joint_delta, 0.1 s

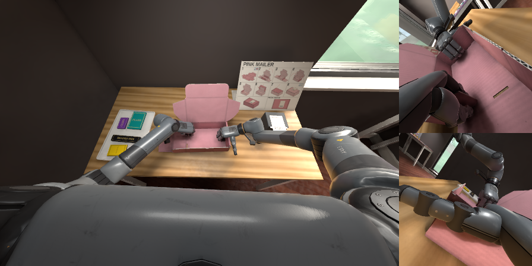R joints 47 42 -104 58 1 49 40, 467 -108 806, -2 36 -93, -6 93 36, 13, tips 123 4 47, 23 33 95, 6 35 94, -12 32 90. L joints 11 28 -37 93 52 -51 -56, 494 89 820, 20 1 -98, -17 98 -3, 0, tips 18 -40 122, 24 -54 124, 6 -53 123, -13 -51 120. Torso joints 805. Base. Head 3 61. Camera 105 4 1542, 49 2 -87, 4 -100 0

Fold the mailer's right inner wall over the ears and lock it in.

R489464489431515534502501t500500500i500500500m500500500r500494492 L510491491460507504486501t503472486i499517492m500505497r500504498 T498
